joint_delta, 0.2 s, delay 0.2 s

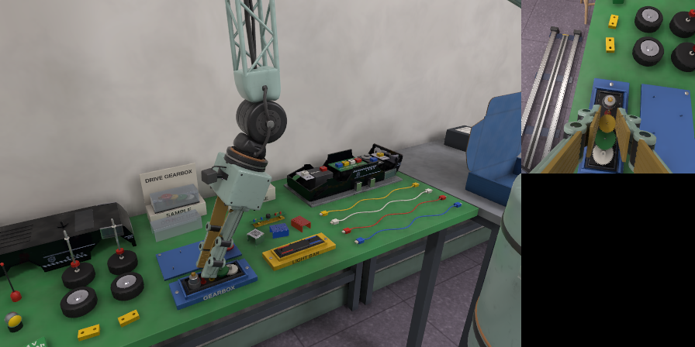R joints -36 53 131 133 27 -7, 481 473 866, 0 42 -91, 100 -1 0, 27. Torso joints 262. Camera -132 631 1362, 82 -40 -41, -45 -89 -4

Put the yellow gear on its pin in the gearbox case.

R499504499507501494473
